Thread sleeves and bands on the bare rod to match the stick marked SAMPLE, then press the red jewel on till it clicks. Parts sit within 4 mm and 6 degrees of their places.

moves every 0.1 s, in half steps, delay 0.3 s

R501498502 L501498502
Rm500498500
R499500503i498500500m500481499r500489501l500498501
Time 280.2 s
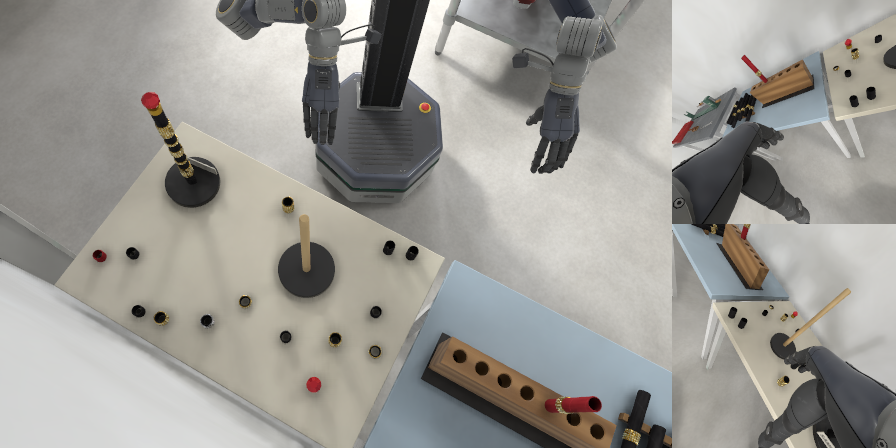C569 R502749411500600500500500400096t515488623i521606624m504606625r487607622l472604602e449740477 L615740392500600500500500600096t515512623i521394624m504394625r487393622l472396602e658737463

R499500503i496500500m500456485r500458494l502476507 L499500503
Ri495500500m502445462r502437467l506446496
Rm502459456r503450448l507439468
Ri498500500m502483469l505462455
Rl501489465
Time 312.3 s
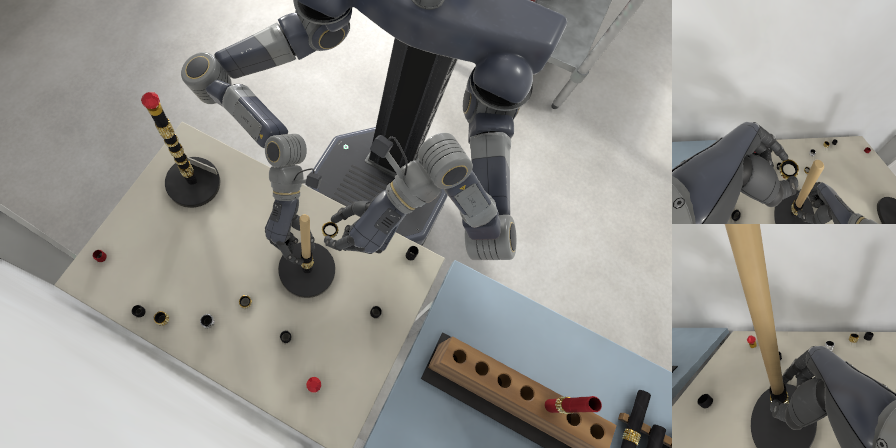C569 R489774339550577460437500422014t515526624i516566626m507545562r490543556l478542551e431752439 L504714332439577520531500595015t516475624i515434625m507456566r490458559l478459553e585740339

R445504525500514500500m499499507r500499504e489504546 L503500501501500502500
R429516515499524498500m499500506r500497504l501498504e496516542 L503500501
R419526497499530498500r500499505l500499504e502524530
R411532481497534499500i499499500e507526514
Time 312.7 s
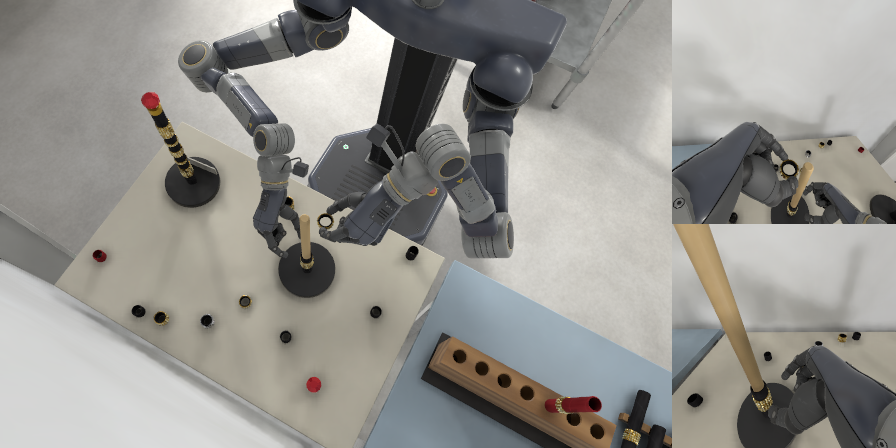C569 R480773344548576457433500426026t515518624i515576625m507543570r490541560l479540555e428752449 L503712334439577520532500595015t516475624i515434625m507456566r490458559l478459553e584739339

R410536471497536499500m500500501r500501503l500501503e511526499
R414538462497534499500i500499500e513524485
R418536455497534499500e515522471
R421532452497536499500e517518458
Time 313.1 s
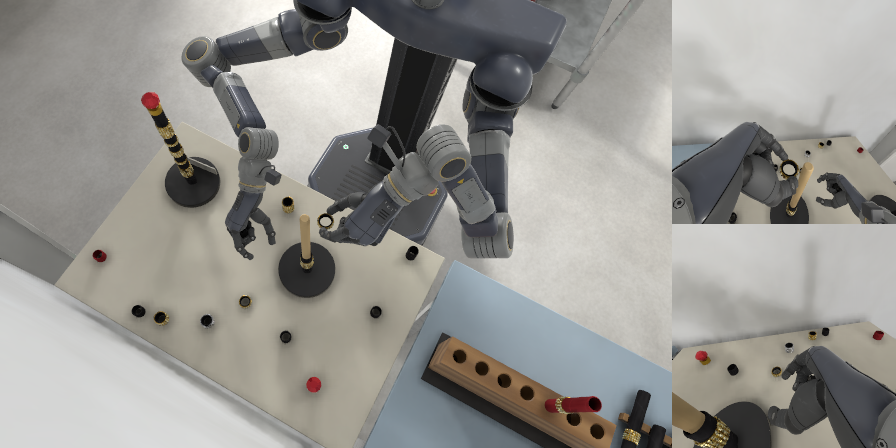C569 R462779342539575446419500442027t515518624i515576625m506543574r490540565l478539559e429756453 L503712333439577521532500595015t516475624i515434625m507456566r490458559l478459553e584739339

R418528451498538501500e517510449
R415524453500538500500e517504447
R411518459500536500500e515496448
R407512465501534502500e513488449
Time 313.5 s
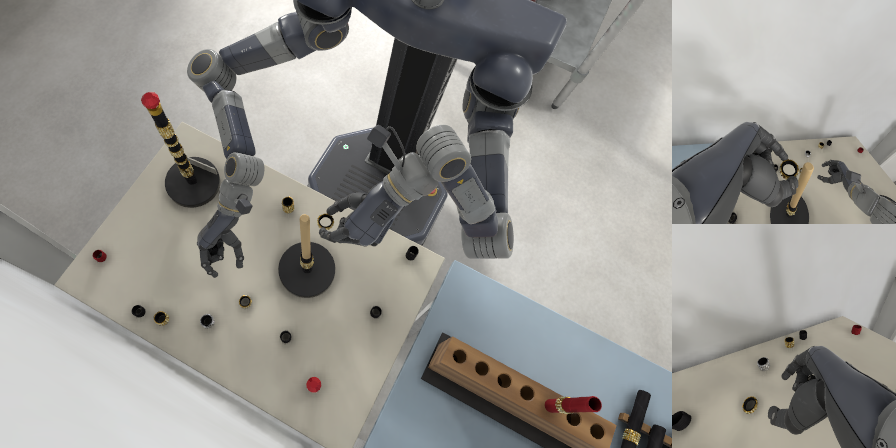C569 R440788329521574436405501469027t515518624i515576625m506543574r490540566l479539560e432761445 L503712333439577521532500595015t516475624i515434625m507456566r490458559l478459553e584739339

R404508471503532501500e514484451
R402504477503532501500e515480453
R404502482503528501500e515476453
R413500487503524501500e516476455
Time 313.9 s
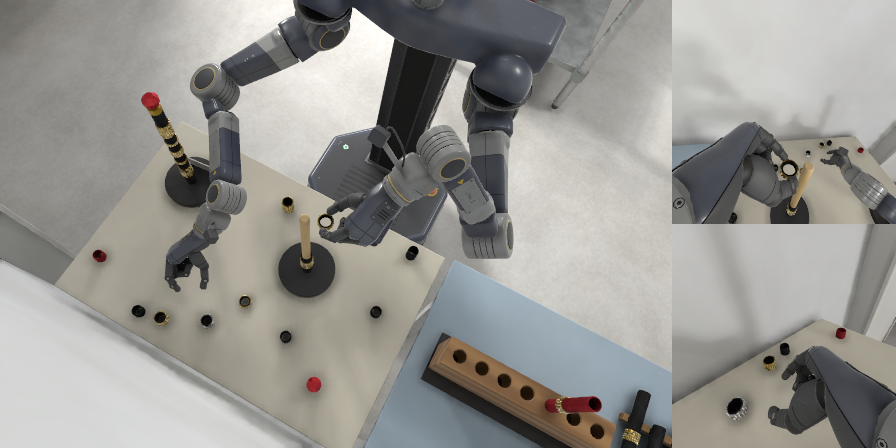C569 R419792321505575434400501494027t515518624i515576625m506543574r490540566l479539560e435759435 L503712333439577521532500595015t516475624i515434625m507456566r490458559l478459553e584739339

R436498491503518501500
R462498496501512502500
R482496500
hold
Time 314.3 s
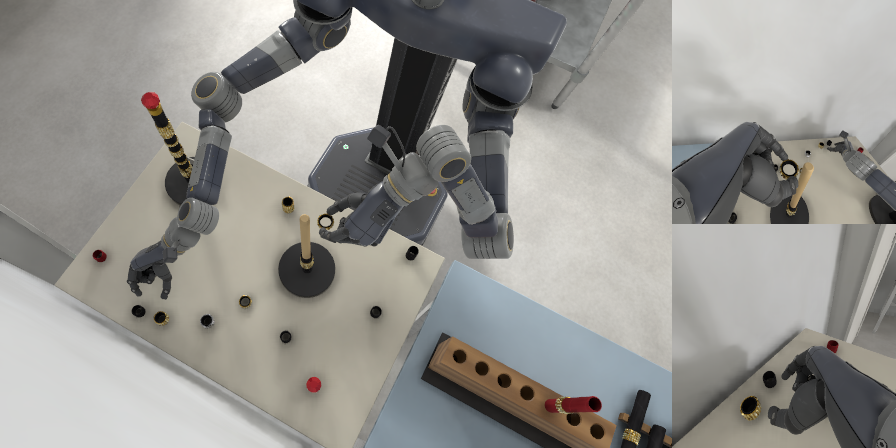C569 R399793318493577436401501513027t515518624i515576625m506543574r490540566l479539560e438754426 L503712333439577521532500595015t516475624i515434625m507456566r490458559l478459553e584739339

hold
hold
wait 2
R503498501
hold
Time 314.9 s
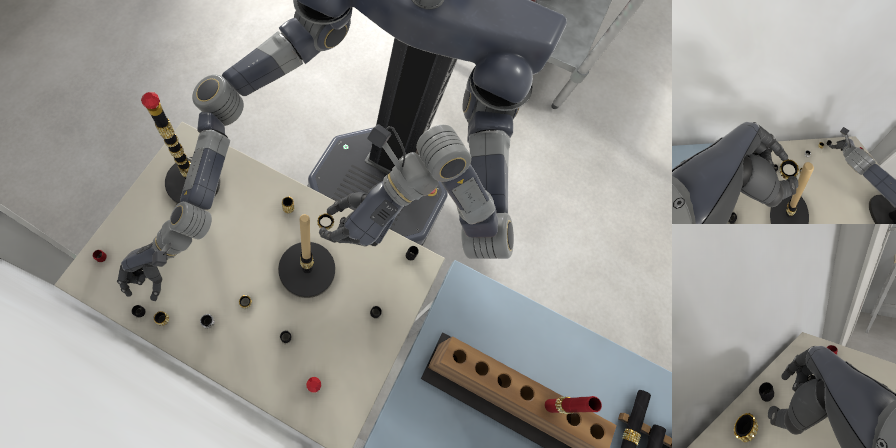C569 R397793318490577436401500515027t515518624i515576625m506543574r490540566l479539560e439754425 L503712333439577521532500595015t516475624i515434625m507456566r490458559l478459553e584739339

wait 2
R500504496t500503500i500498500 L490500507
R496512487t501507499i501494499m500500498r500500499l500500498 L478500511
R491522478t500502500i500499500m500501500r499500500l500499500 L469500510
R488528475t500505500i500495500m500500499r500500499l500500499 L468500511
R491524478t499502501i499498501m500500502r500500501l500500501 L473500509
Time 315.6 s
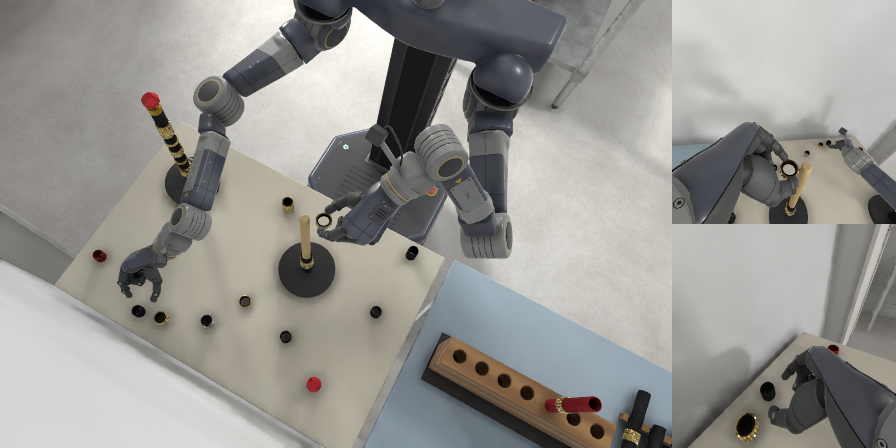C569 R397794317490577436401500515025t515519624i515575625m506543574r490540566l479539560e439754424 L501712334439577521532500595015t516475624i515434625m507456566r490458559l478459553e583739339

R496514487t500503500i500497500m500500501 L482500509
R497504495t500504500i500496500 L490502507
R500498500500502500500t500505500i500495500 L495504504
L499508503
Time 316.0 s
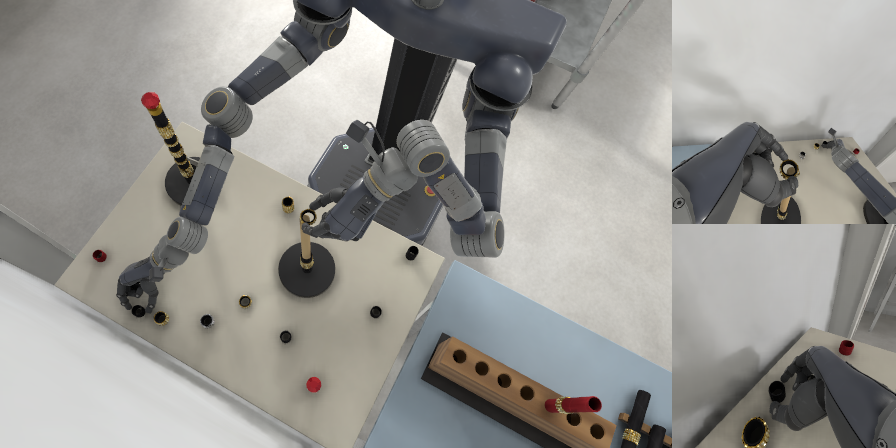C569 R394800311491577437401500515018t515524624i515570625m506543574r490540566l478539559e446753416 L494712336439577521532500595015t516475624i515434625m507456566r490458559l478459553e578737339

R502498504t500504500i500496500 L501512502e511508499
Rt500502499i500498499 L501516502e509510500
R502496504t501506498i501494498m500500499r500500498l501500498 L501522502
R501484502t501508498i501492498m500500497r500500497 L503542501
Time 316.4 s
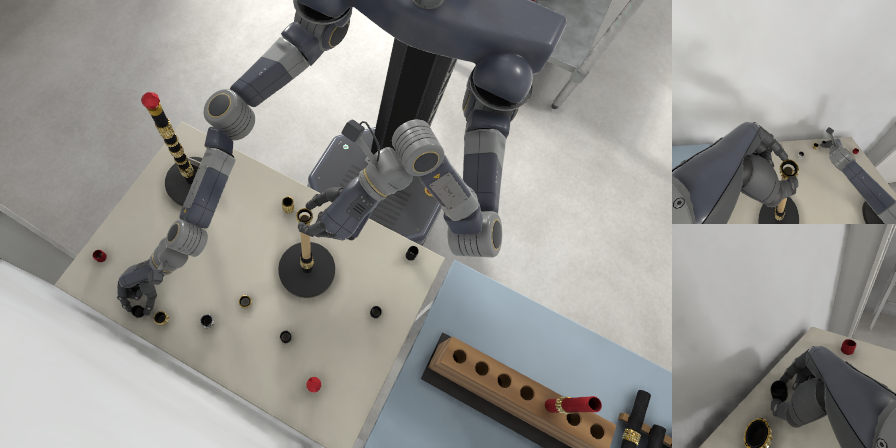C569 R394800311490577437401500516012t515528625i515567626m506543574r490540566l478539560e446753415 L493714336439577521532500595015t516475624i515434625m507456566r490458559l478459553e578738340

R504466500l501500497 L503562501
R523442493500502500500m500500497r500500497 L503582501
R545426487503504501500t501508498i501492498m500500497r500500497l501500497 L501600502e530580521
R565424484504510500500i501491498m500500497r500500497e513462471 L503608501e536584529
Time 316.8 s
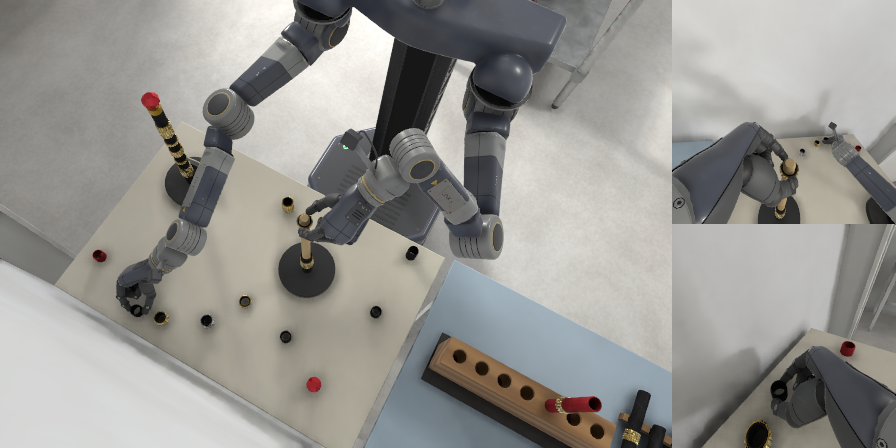C569 R394798311490577437401500516011t515529624i516566625m506544572r490540564l479539558e446753415 L493722336439577521532500595015t516475624i515434625m507456567r490458559l478459553e580743340

R582430485504514498500t500509498m500500497r500500497l500500498e523462464 L503606501e533582535
R588434493504510498500t500510497i501490497m500500497r500500497l500500498e520470472 L504600503e530574539
R588436502t500511497i501489497m500500497l500500498e510476484 L502590504
R585434514502494499500t501511497m500500497r500501498l500501498 L501574502
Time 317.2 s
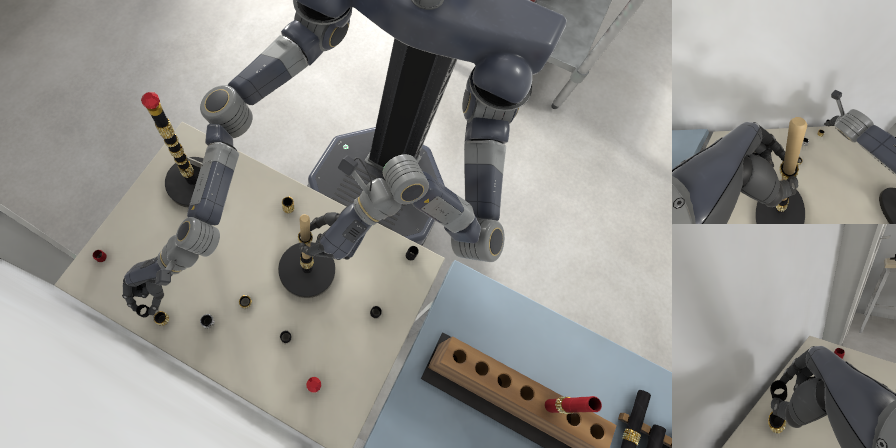C569 R405783307487578439402500521010t515529624i516565625m506544568r490540560l479539555e446747413 L493744336439576521532500595015t516475624i515434625m507456567r490458559l478459553e586760345

R579432526500486500500m500500497 L501558502
R573430536500480500500 L501542502
R568430543500472500500m500501499r499501499l500501499e467486532 L501528502
R565428546499468498500e464486540 L501516502
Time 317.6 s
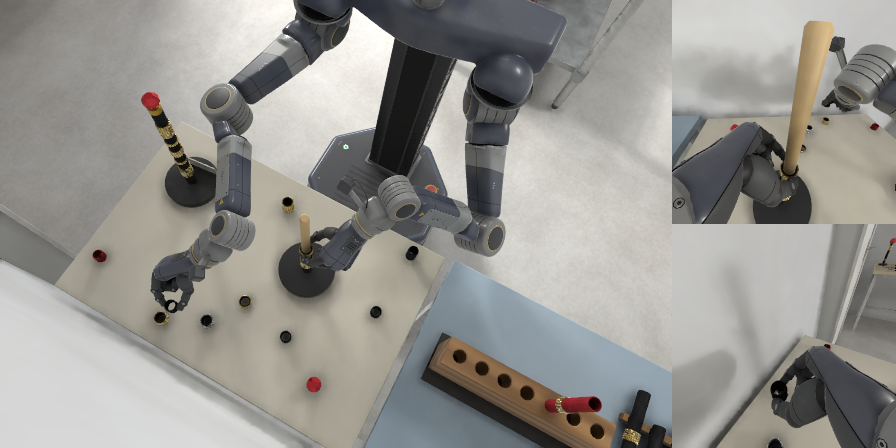C569 R424768309487579440402500521010t515529624i515565625m506544565r491541558l479540552e447741410 L493763336439576521532500595015t516475624i515434625m507456567r490458559l478459553e592775353

R562428550497466499500e465482542 L501508502t500497500i500503500r500501501
R560428551497462499500r500502499l500501499 Lt500499500i500501500r500501500
R560430551499462498500 Lt500501500i500499500r500499500
R560430551499462498500 Lt500502500i500498500r500499499
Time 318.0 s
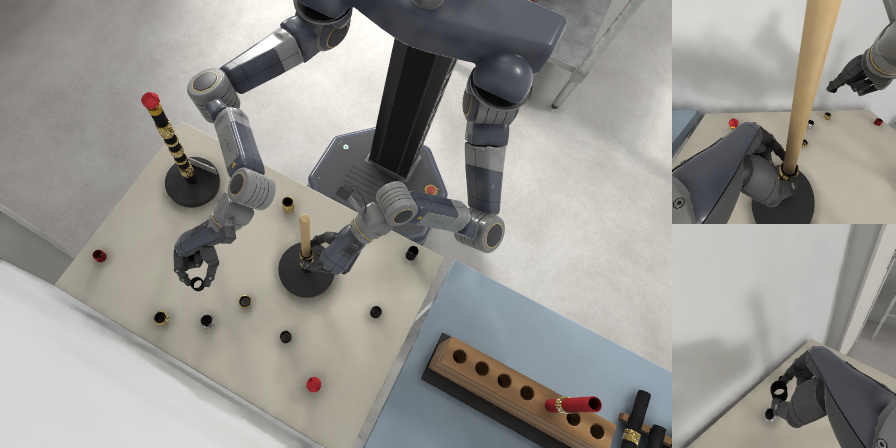C569 R441750319502578437400500497010t515529624i515565625m506545563r490542557l478541551e438737420 L493769336439576521532500595015t516475624i515434625m507456567r490458559l478459553e594780358

R560430551497462499500e481482529 L502498499t500499500i500501500
R562430550497462499500e484478526 L512496497t500501500i500500499
R566432548499464498500 L524494495t500507500i500492500m500500502r500501503l500500502
R569432546500466500500 L538492491t500509500i500490500m500502504r500502503
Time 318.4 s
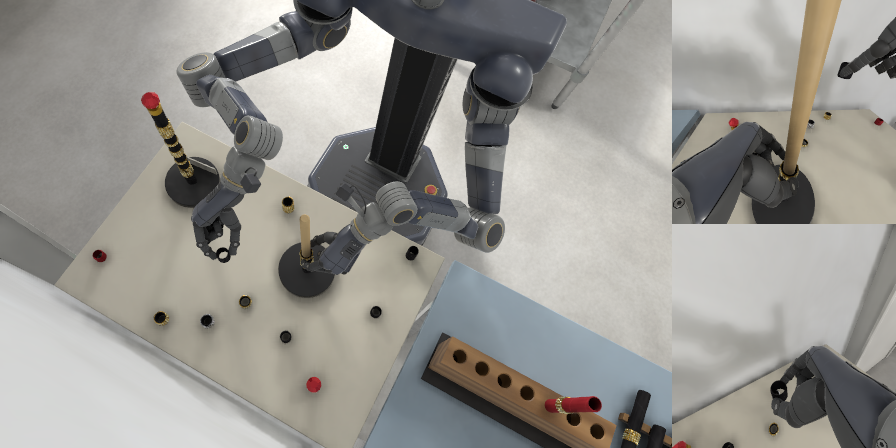C569 R455735330520577439405500469010t515529624i515565625m506545563r490543556l478542551e433734427 L493769336439576521532500595017t515476624i515432625m507456567r490457559l478459553e594780358

R572434543500468500500 L548492483t500503500i500495500m499500505r500501502
R572438538500472500500 L544500472500502500500t500501500i500499500m499500505r500500502l500500502
R569444533500476500500e509466487 L533514457500506500500r500500502e529500506
R553458523500482500500 L512532438499508498500m500500502
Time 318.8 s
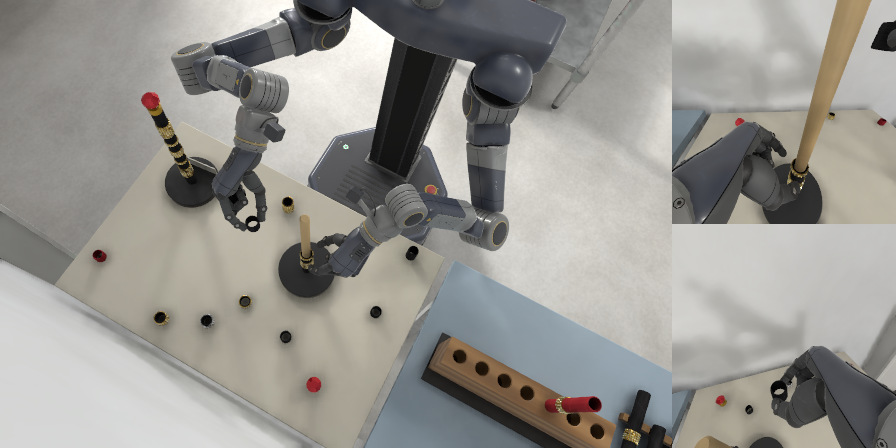C569 R471720340535577446416500445010t515529624i515565625m506545563r490543556l478542551e432729428 L501768334439577520532500595027t515483624i515424625m507457570r490459561l478459555e599781359

R533474513500490500500 L493542426499508498500r500500502l500500502
R514490506 L476548423500510500500r500500502
L466550425500512500500r500500502
L459548429500512500500l501501501
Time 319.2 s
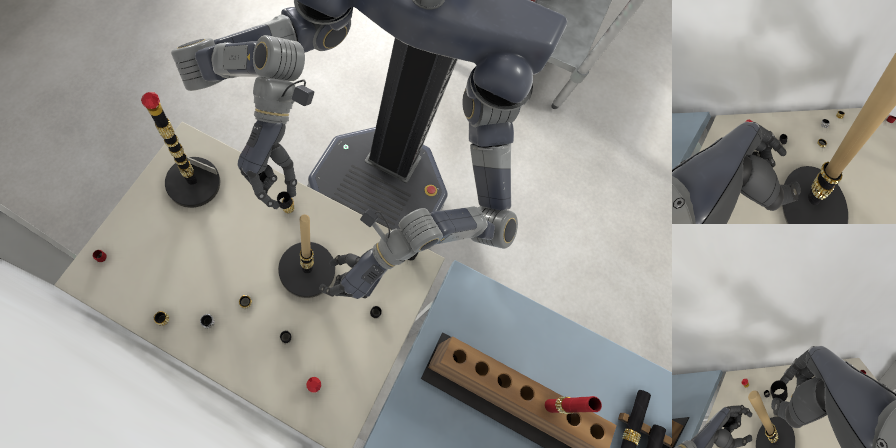C569 R483711346542577451424500435010t515529624i515565625m506545563r490543556l478542551e434722425 L504774321441577524537500593027t515482624i515424625m506457574r490459563l478459557e603781360

L456548433498512501500r500501501e463472474
R501498502 L458544436498508501500e461472475
L463538442498504501500e456476479
L473528458l500501501e464482486
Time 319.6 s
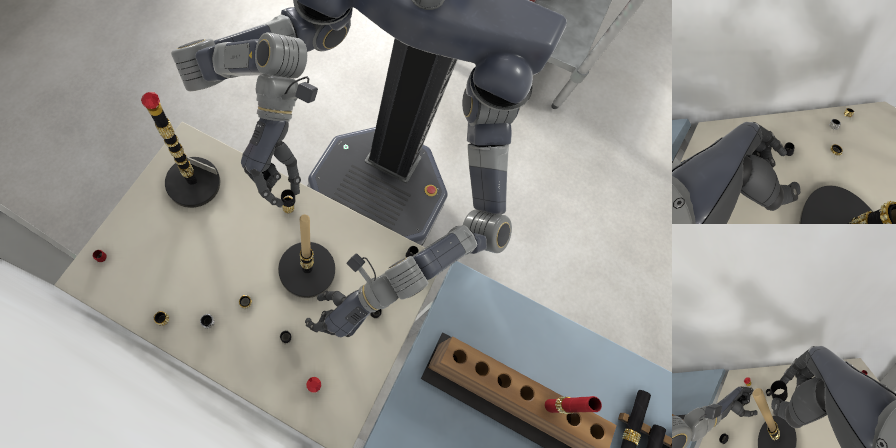C569 R483711346542577452425500434010t515529624i515565625m506545563r490543556l478542551e434722425 L495785304444577530547499589027t515482624i515425625m506457574r490459565l478460559e596777355

L483516475
L491506491
hold
L501498502500500500500
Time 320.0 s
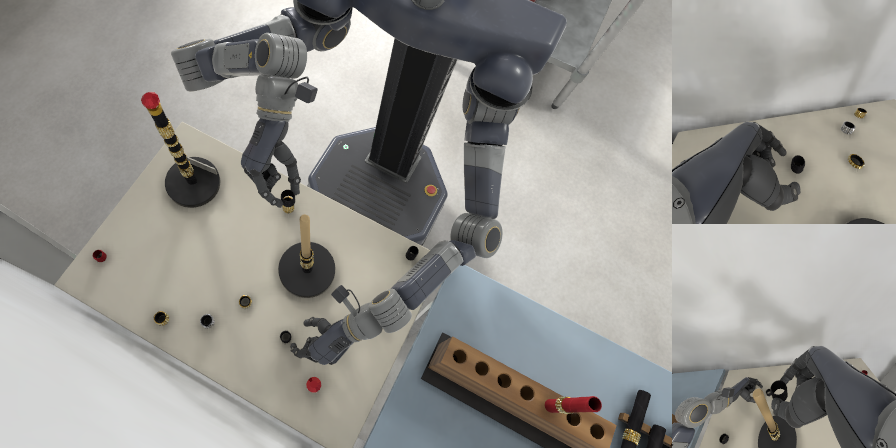C569 R483711346542577452425500434010t515529624i515565625m506545563r490543556l478542551e434722425 L490792295444577531548500587027t515482624i515425625m506457574r490460566l479461560e590773352

hold
hold
R510500493
R519500484
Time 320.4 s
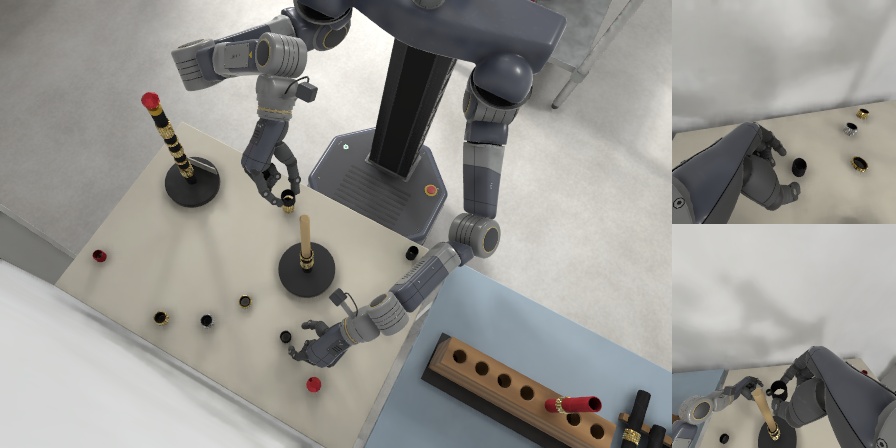C569 R483711346542577451425500434010t515529624i515565625m506545563r490543556l478542551e434722425 L489792294444577531548500588027t515482624i515425625m506457574r490460566l478461560e588772351

R524498477
R527498473
R524500477
R519500484
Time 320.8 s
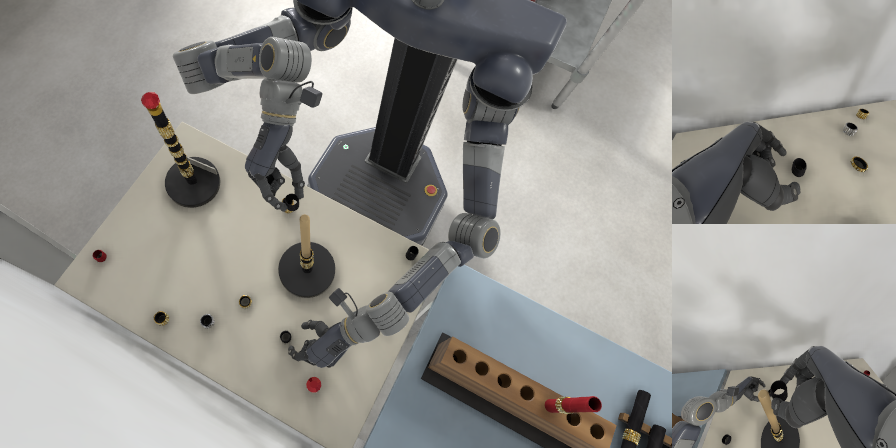C569 R487711342542577452425500434010t515529624i515565625m506545563r490543556l478542551e437721421 L489792294444577531548500588027t515482624i515425625m506457574r490460566l478461560e588772351

R510502493
R504504500
R503508501
R503512501e495506504
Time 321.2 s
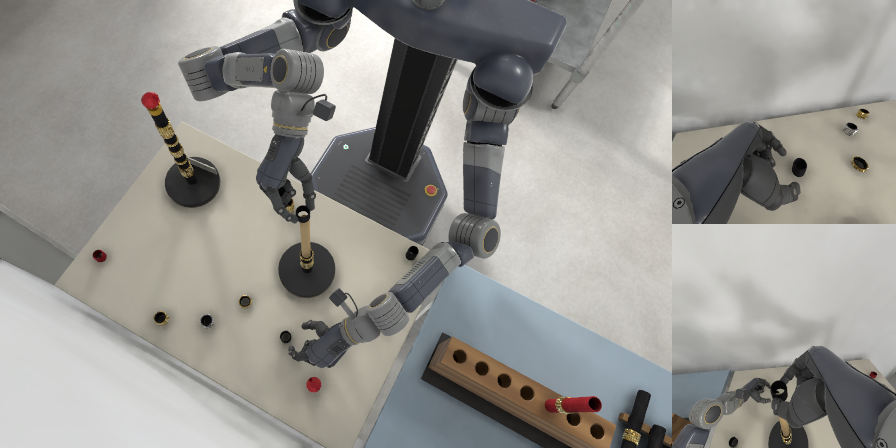C569 R491711338542577452425500434010t515529624i515565625m506545563r490543556l478542551e440720418 L489792294444577531548500588027t515482624i515425625m506457574r490460566l478461560e588772351

R501516502
R499522503
R499542503
R501562502
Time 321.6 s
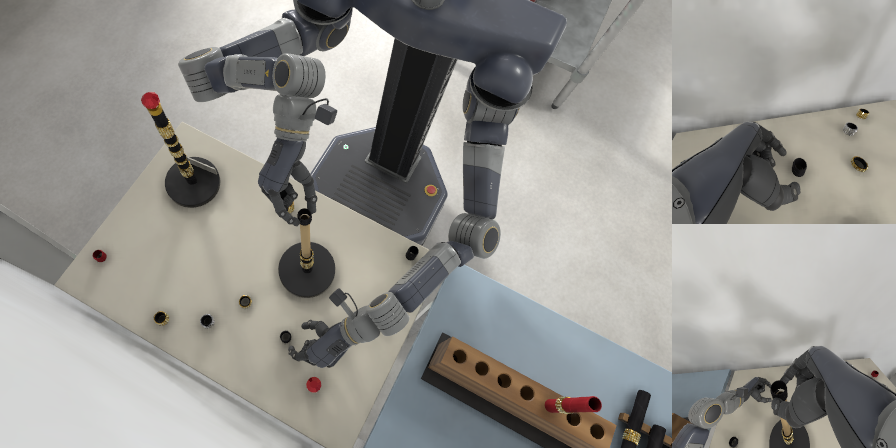C569 R491713338542577451425500434010t515529624i515565625m506545563r490543556l478542551e439721418 L489792294444577531548500588027t515482624i515425625m506457574r490460566l478461560e588772351

R501584502e487556515 Le497498499
R501600502e486564522
R501608502e488570526
R501606502e493570526
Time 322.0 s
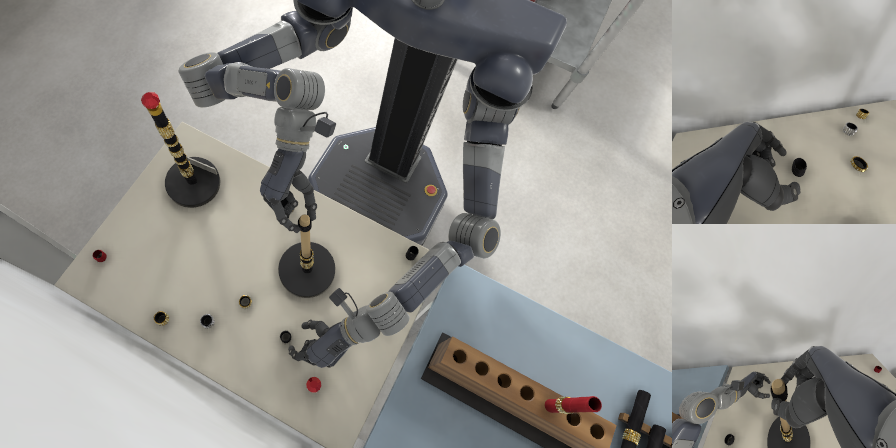C569 R491728338542577451425500434010t515529624i515565625m506545563r490543556l478542551e437730420 L489792294444577531548500588027t515482624i515425625m506457574r490460566l478461560e588772351

R501596502e495566527
R501584502e502554521
R501568502e501542520
R501552502e501532515
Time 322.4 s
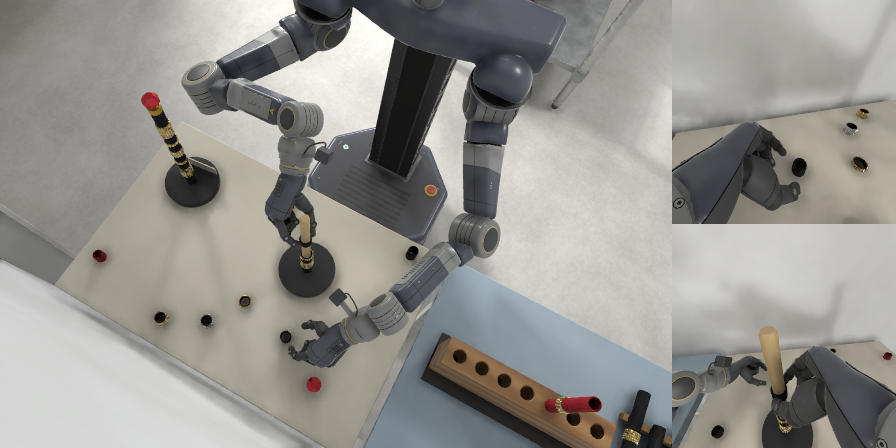C569 R491748338542577451425500434010t515529624i515565625m506545563r490543556l478542551e435742425 L489792294444577531548500588027t515482624i515425625m506457574r490460566l478461560e588772351

R501534502e501522511
R501522502e503512505
R501512502
R501506502t501508498i502492498
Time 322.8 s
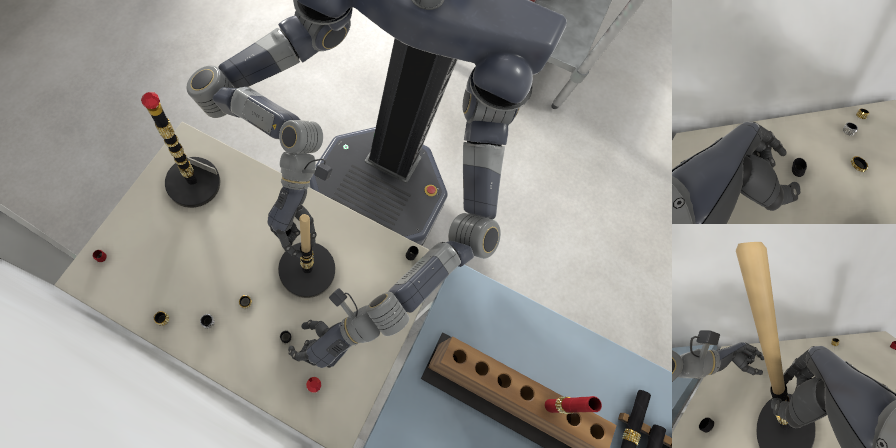C569 R491763338542577451425500434010t515529624i515565625m506545563r490543556l478542551e435752429 L489792294444577531548500588027t515482624i515425625m506457574r490460566l478461560e588772351

Rt500503499i500497499
Rt500499500i500501500
Rt500498500i500502500
Rt500499500i500501500
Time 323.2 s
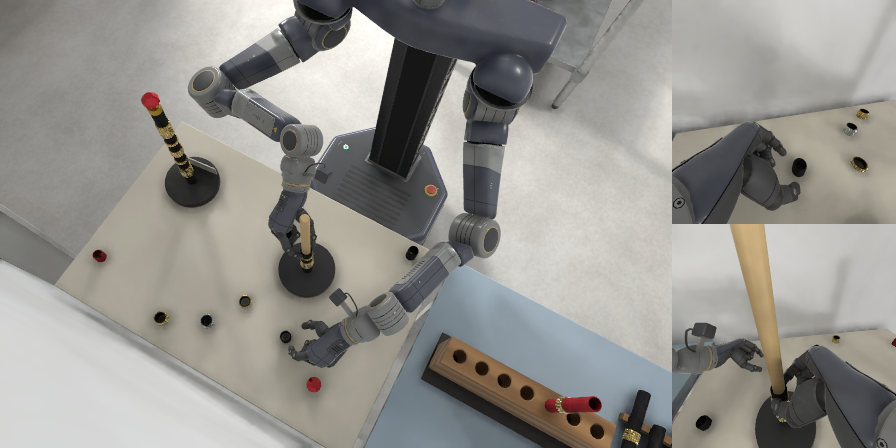C569 R491765338542577451425500434011t515529624i515565625m506545563r490543556l478542551e435754430 L489792294444577531548500588027t515482624i515425625m506457574r490460566l478461560e588772351

Rt500499500i500501500
Rt500497500i500503500
hold
Rt500497500m500499503r500498502l500499502
Rt501498500i500501500m500500506r500499504l500499503
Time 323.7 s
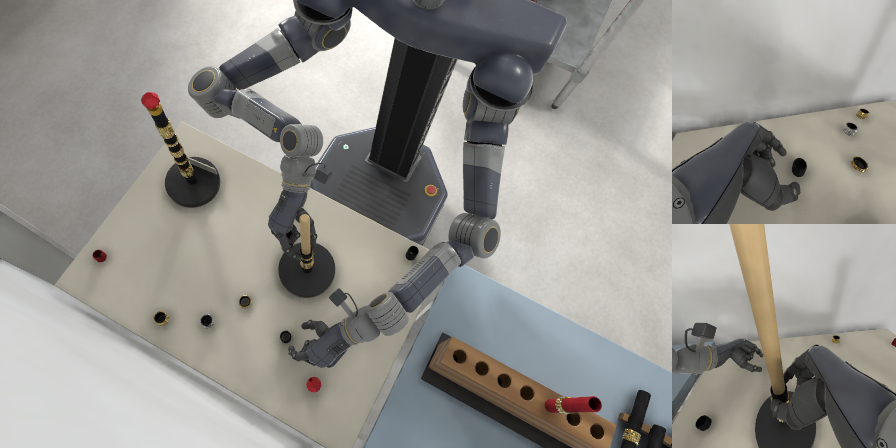C569 R491765338542577451425500434014t514527624i515568625m506545563r490543556l478542551e436754430 L489792294444577531548500588027t515482624i515425625m506457574r490460566l478461560e588772351

R500498504t501495500i500504500m500500506r500498507l501498506
R493496512t501492500i500508500m500500506l500499504
R484494521t500493500m500499505r500500504
R475492530m500499504r500500502l500500502
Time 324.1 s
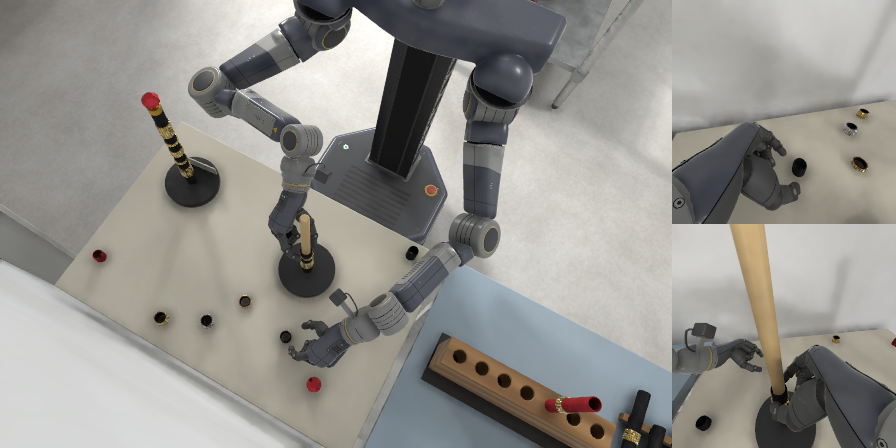C569 R491765338542577451425500434019t515523624i515570625m506544567r490542559l478541553e435754430 L489792294444577531548500588027t515482624i515425625m506457574r490460566l478461560e588772351

R467492536500502500500r500500502
R453500532500508500500e484506545
R442510522502514499500r500500502l501500501e486506545
R428522504502520499500r500499501e492510537
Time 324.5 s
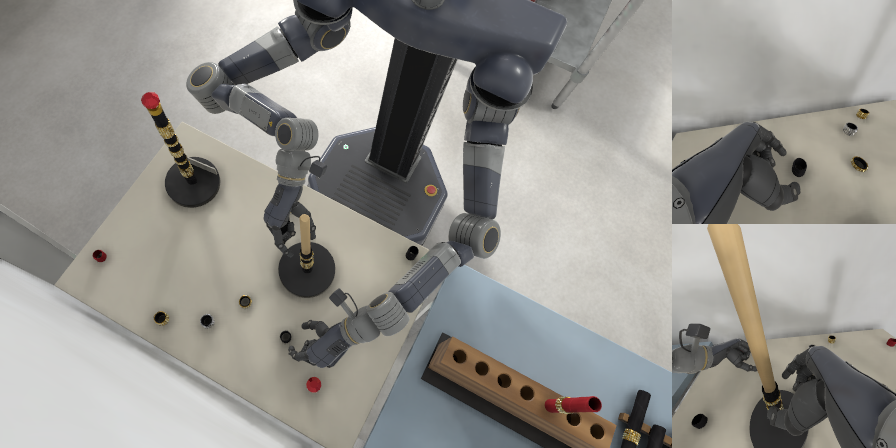C569 R486764343542577451424500435029t515516624i515578625m506543573r490541564l478540557e433755437 L489792294444577531548500588027t515482624i515425625m506457574r490460566l478461560e588772351

R416530488500524500500l500500501
R414534475500524500500l500499501
R416534465501524502500
R419536462501526502500e505506491
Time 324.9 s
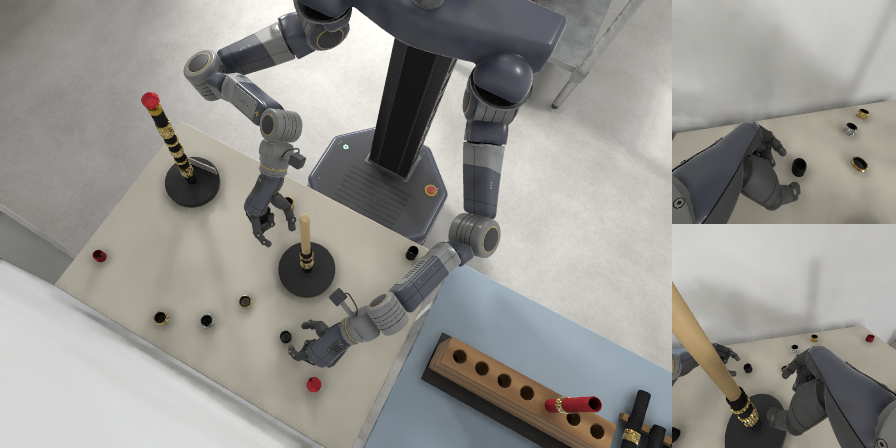C569 R474766346537577448418501443030t515516624i515578625m506543574r490541566l479540558e431757445 L489792294444577531548500588027t515482624i515425625m506457574r490460566l478461560e588772351

R422536458498526501500e506502484
R421534456498526501500e509506478
R423534455500524500500e512504470
R423532455500524500500e512500465
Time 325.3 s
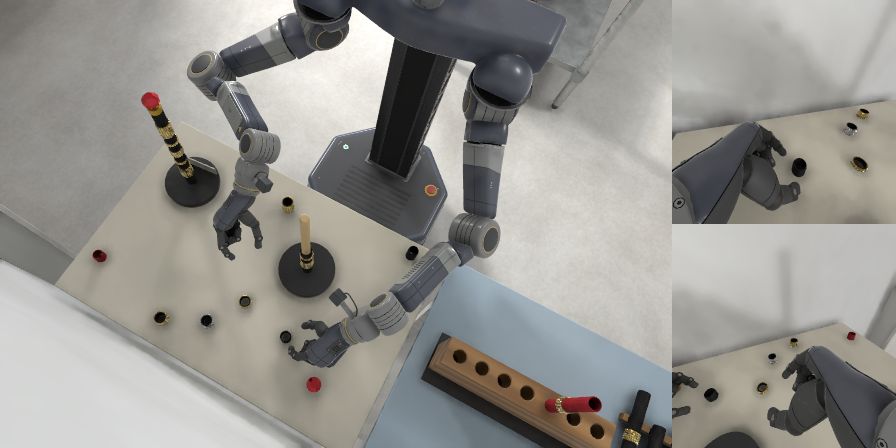C569 R455775339527577442409501459030t515516624i515578625m506543574r490540566l478539559e432760446 L489792294444577531548500588027t515482624i515425625m506457574r490460566l478461560e588772351

R422532454498524501500e513498463
R420530455498522501500e514496460
R421528456498520501500e516492455
R424526459498518501500e517490454
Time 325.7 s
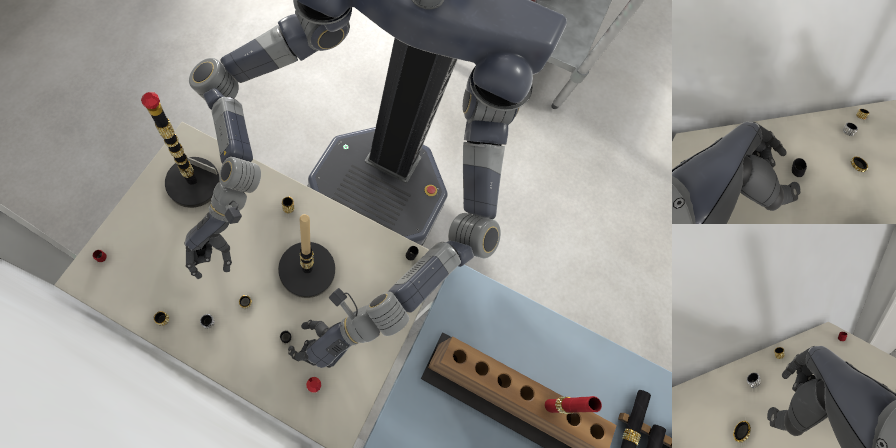C569 R434784327514577438402501479030t515516624i515578625m506543574r490540566l478539559e434760438 L489792294444577531548500588027t515482624i515425625m506457574r490460566l478461560e588772351

R431522464498516501500e518488455
R450516475500512500500
R470508484500508500500
R488500493
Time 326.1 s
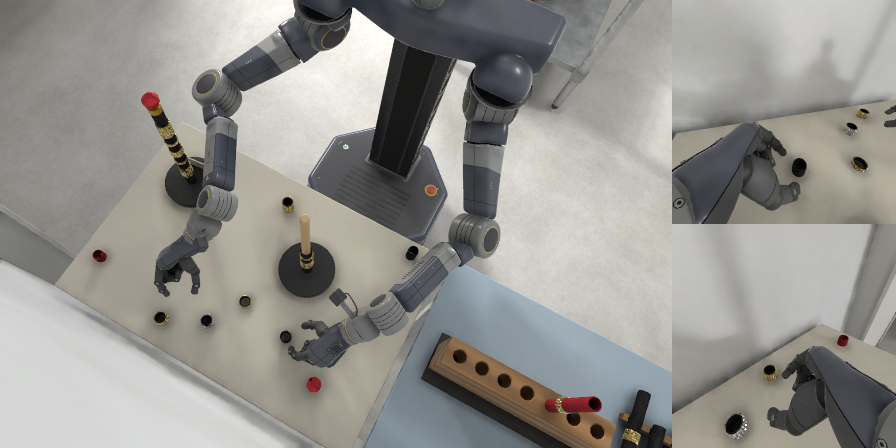C569 R418790318506577436400501492030t515516624i515578625m506543574r490540566l478539559e437759432 L489792294444577531548500588027t515482624i515425625m506457574r490460566l478461560e588772351

R497498499
hold
hold
R500504496
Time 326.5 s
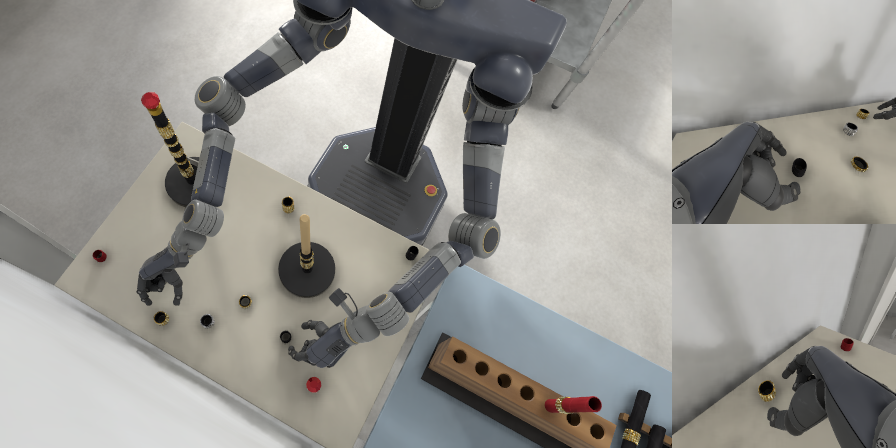C569 R409793314502577436400501498030t515516624i515578625m506543574r490540566l478539559e439757426 L489792294444577531548500588027t515482624i515425625m506457574r490460566l478461560e588772351

R498512487t500505500i500495500
R496522478t500502500i500498500
R493528472t500504500i500496500
R496524478i500497500
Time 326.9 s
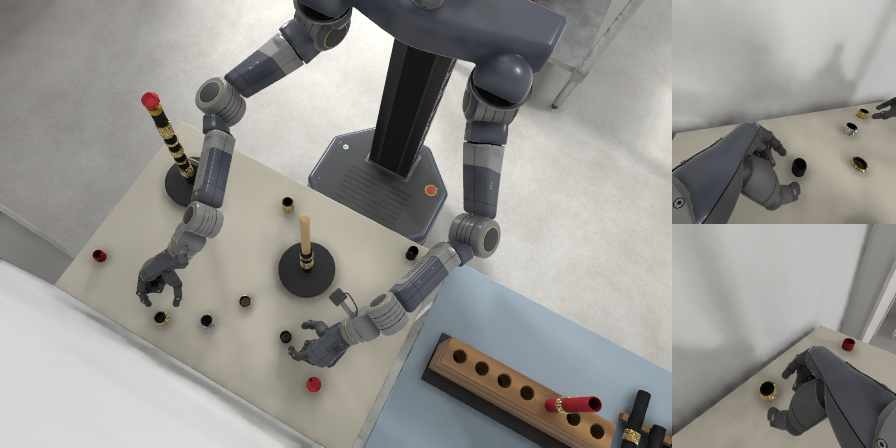C569 R409794312502577436400501498029t515517624i515577625m506543574r490540566l478539559e440757425 L489792294444577531548500588027t515482624i515425625m506457574r490460566l478461560e588772351

R497514486t500504500i500496500
R497506495t500504500i500496500
R500500500t500504500i500496500
Rt500503500i500496500
